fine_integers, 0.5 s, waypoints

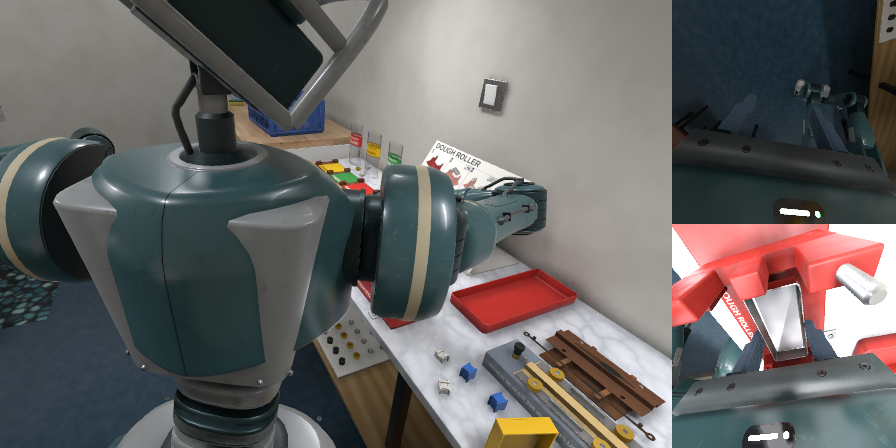R 424 -237 38, -22 -13 -97, 51 -86 0, 55. L 272 350 179, 0 0 -100, 0 -100 0, 74. Base. Camera -324 -159 597, 88 8 -48, 11 -99 4
42393,-23740,3802,29412,8089,-3790,5518,27154,35014,17899,31410,27,-5,7400,0,0,0

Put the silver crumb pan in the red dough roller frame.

42377,-23632,2693,29481,8125,-3842,5100,27174,35000,17912,31409,20,12,7400,-3,6,-1
